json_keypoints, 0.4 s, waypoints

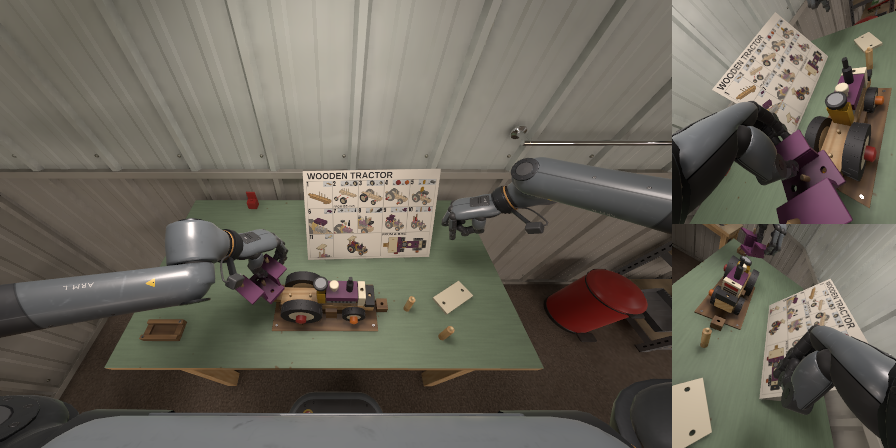R 523 -322 1013, 0 0 -100, 34 94 0, 0, tips 24 44 81, 23 47 124, 6 44 75, -13 40 67. L 426 162 1011, -2 -1 -100, -79 61 1, 32, tips 18 -23 124, 26 -71 125, 6 -71 124, -14 -43 57. Base. Head 0 50. Camera 127 0 1527, 64 0 -77, 0 -100 0
{"right": {"points": [522.2, -322.4, 1133.2, 519.2, -331.5, 1013.1, 526.1, -312.7, 1013.2], "thumb": [23.8, 44.2, 80.6], "index": [23.5, 47.3, 123.9], "middle": [5.6, 43.7, 75.0], "ring": [-13.1, 40.3, 66.9]}, "left": {"points": [427.8, 163.1, 1130.8, 404.9, 177.5, 1011.0, 446.1, 146.0, 1010.6], "thumb": [17.5, -23.0, 123.7], "index": [25.8, -71.4, 124.6], "middle": [5.6, -71.2, 124.4], "ring": [-13.5, -42.8, 56.7]}, "base": [0.0, 0.0, 0.000], "head": [0.002, 0.873]}

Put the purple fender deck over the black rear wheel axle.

{"right": {"points": [522.1, -322.4, 1133.3, 519.1, -331.5, 1013.3, 526.0, -312.7, 1013.3], "thumb": [23.6, 43.7, 80.0], "index": [23.5, 46.6, 123.6], "middle": [5.6, 44.1, 75.3], "ring": [-13.0, 39.6, 67.1]}, "left": {"points": [433.2, 122.1, 1125.8, 413.6, 122.8, 1005.9, 450.4, 117.3, 1005.7], "thumb": [19.1, -40.6, 119.5], "index": [24.8, -63.0, 122.9], "middle": [5.6, -63.6, 122.1], "ring": [-13.4, -42.4, 56.7]}, "base": [0.1, 0.0, 0.000], "head": [0.002, 0.874]}
